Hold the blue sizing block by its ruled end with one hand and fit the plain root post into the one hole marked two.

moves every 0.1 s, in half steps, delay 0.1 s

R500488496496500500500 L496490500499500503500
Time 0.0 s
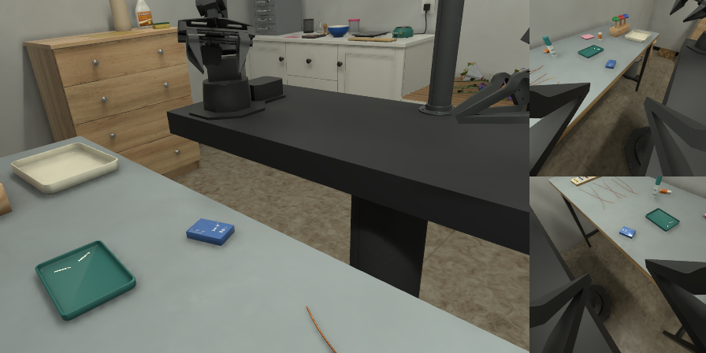C525 R477535443510563423403489479066 L554540365411542518526514595066

R499486491 L492488502498502504500
R499486487498498501500 L486484504493506504500
R499482478500498504500 L475478508483514507500
R495476464503496505500 L461468513472522512500
R492470447505494509500 L447460519458534515500
R490470432509490511500 L432454526444544519500
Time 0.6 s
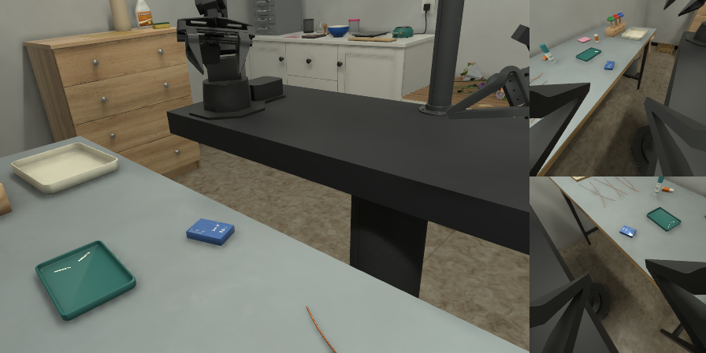C525 R477534439510566426404486475066 L550537366412543523537530588066

R490470415511486512500 L416452535430556522500
R487472401514482513500 L404452542418566527500
R482478393516478512500 L395458542410572529500
R478488386516476512500 L392468537406576529500
R476498382515474510500 L393480534404578530500
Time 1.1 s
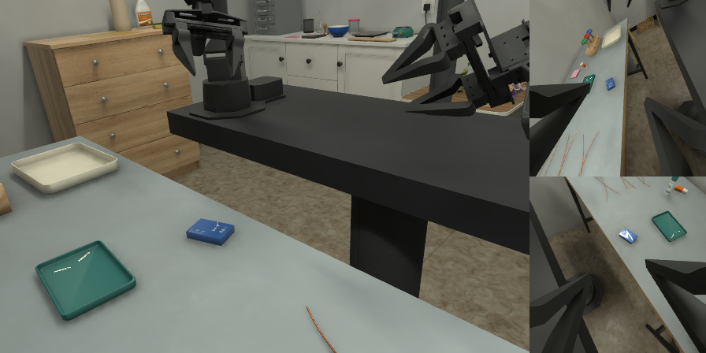C525 R475533423513576436410482460066 L533532373418546535557571540066

R477506381514474508500 L395490533402578531500
R479512385515472505500 L398502531405578532500
R482518393514470504500 L400512530407576531500
R482524402511468503500 L403520524410576529500
R481530407510466501500 L403524517412574528500
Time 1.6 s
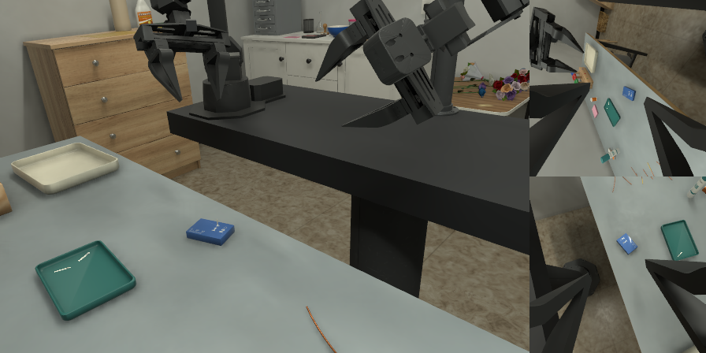C525 R471541401523585452423485438066 L513537378431559542538579451066

R479536413509466499500 L406530509414574527500
R479542415507466496500 L406536501417572525500
R481546423506468494500 L408544498421570523500
R483548431506468494500 L412548496424566521500
R486546444503470494500 L418548494432560519500
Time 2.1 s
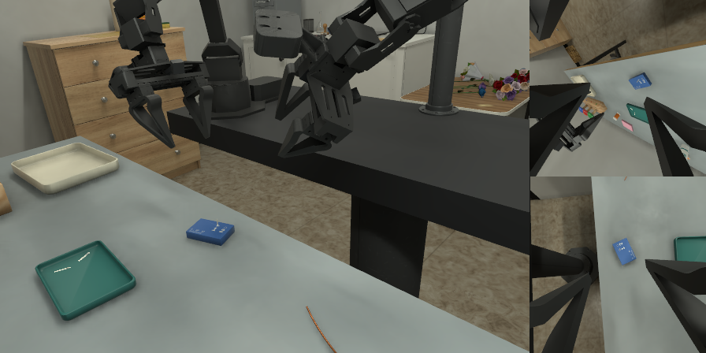C525 R468554387535588467441493420066 L496549378442573536494540409066

R488544456503472494500 L423546494440554516500
R491536464500476493500 L432540495448546514500
R489530469499480494500 L442532496456540512500
R491520473497484495500 L453522499465532511500
R494512478497488495500 L461514500471526510500
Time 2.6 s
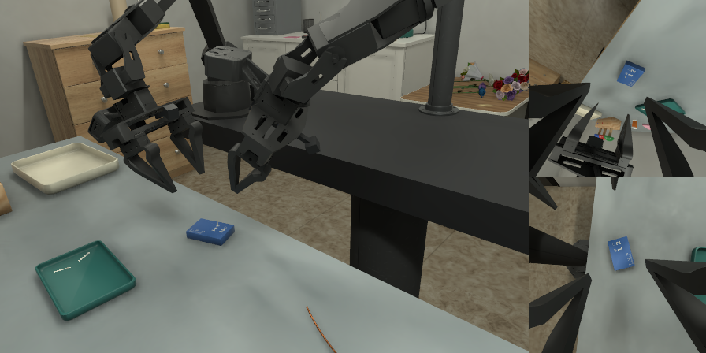C525 R467565382543587477454499411066 L486561376448581527465509407066

R496504481495490496500 L469504499480520509500
R497498483496494498500 L475496501486514508500
R495490484495496499500
L483480503495506507500
hold
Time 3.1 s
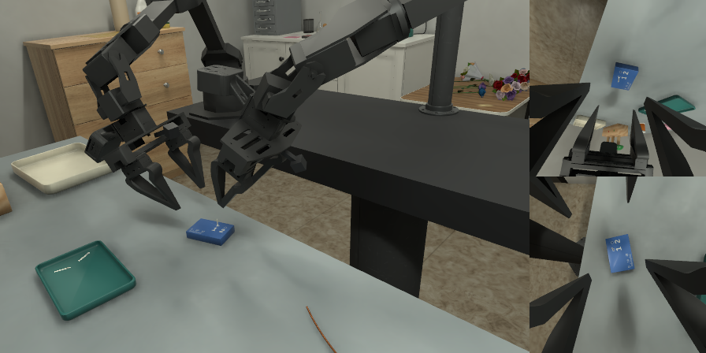C525 R468568381545587480457501409066 L484564375449582525458501409066

L487476505
R494476490493500500494 L487476505500502507460
R497484490 L485478506500500507460
R499494494495502499500 L480478505501498506460
R501506495496504498500 L475484508502498508483
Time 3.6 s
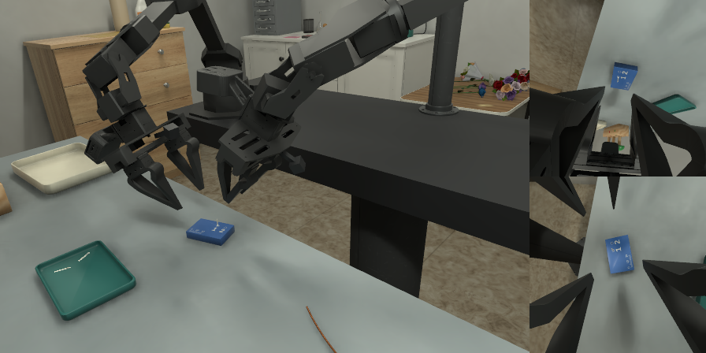C525 R468568381546587479458500409060 L483565375449583524458501409024

R504518495496504498500 L470488515505498509500
R504524495495506496500 L467494519507498508500
R504528495495506496500 L465496523507498508500
R503530494495506496500 L466496522505498509500
R503530494494506497500 L465494520505496509500
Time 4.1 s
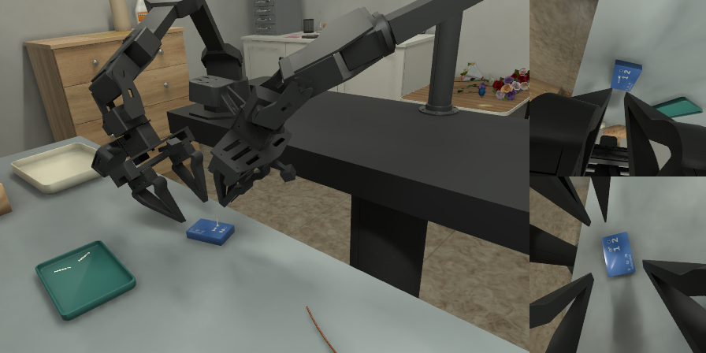C525 R469576381547585477454501411060 L479569378448581526459503409016

R500524493 L469492518507496508500
R499516494495504499500 L471486514507494508500
L478482510
L481476507
R498492497
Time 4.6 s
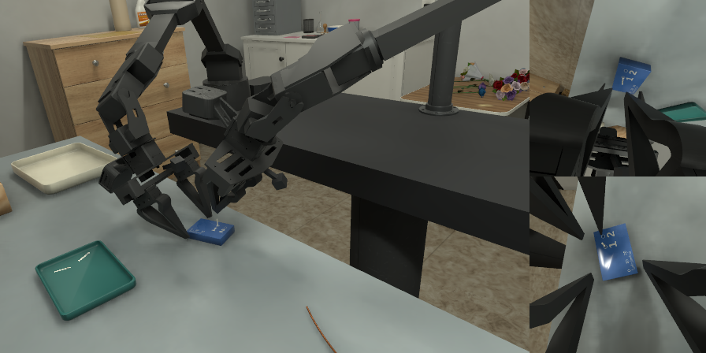C525 R469581380547585475452500412060 L477571379447581526462505408016

hold
R497490495497502499460
R496486493496500500460 L485476506
R496480493496500500460 L482480506501500506500
R495478491496500500490 L481486504500500507500
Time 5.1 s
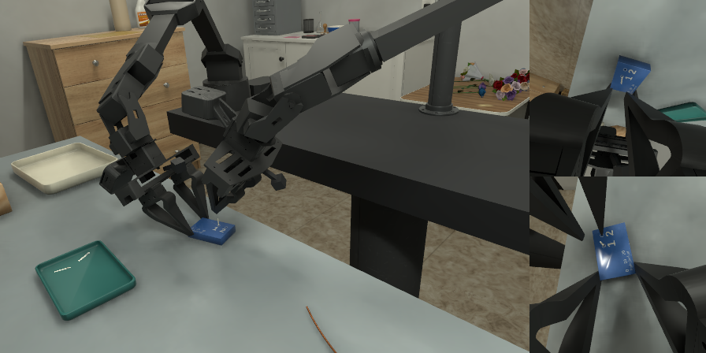C525 R469581381547585475452500412039 L476572379447580526462505408016

R495478491496500500490 L481490504
R497478490496500500490 L481494504
L482494506
L484490505501500506500
L487486505503498505500
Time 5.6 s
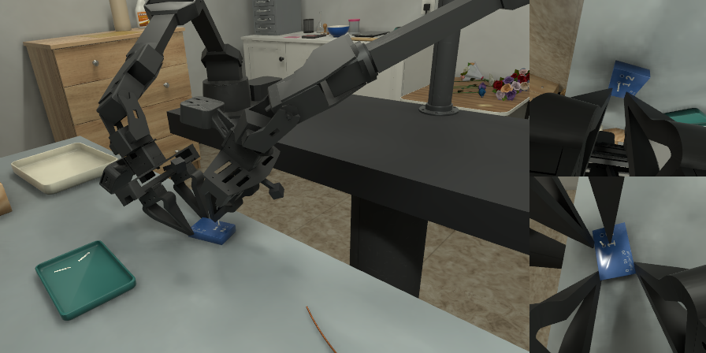C525 R469581381547585475452500412039 L476576379447581526462505408016

L487480505
hold
hold
L486474504502498508484
hold
hold
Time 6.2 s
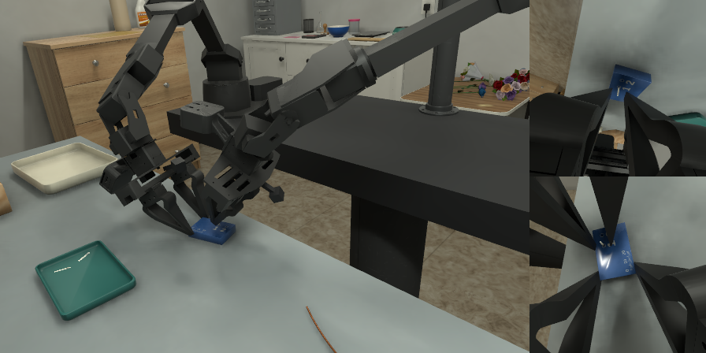C525 R469581381547585475452500412039 L476576379447580526463506407001

L489476502
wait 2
L485458502501500509500
L479442500502500511500
L479438500
L479438500
L479438500501498513500
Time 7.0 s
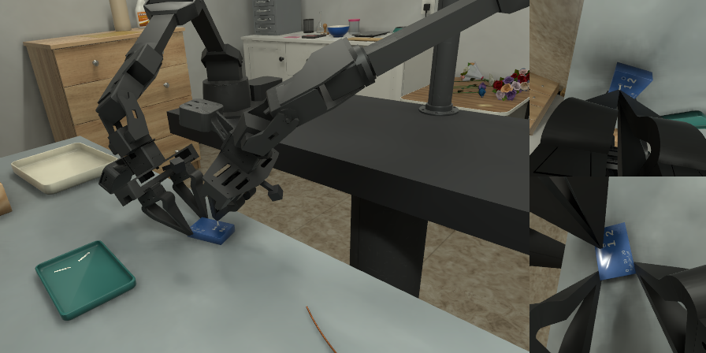C525 R468581381547585475452500412039 L475576379447580527462506408000

L480436502
L480434502
L481430504
L481426504
L481422504
L483422503
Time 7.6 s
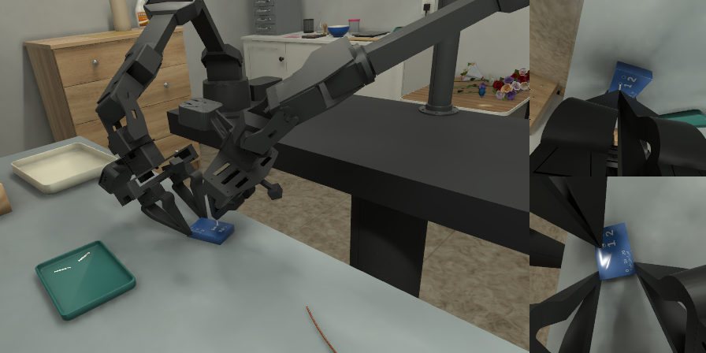C525 R468581381547585475452500412039 L475575379446580526463506407000

L483422503
hold
hold
hold
hold
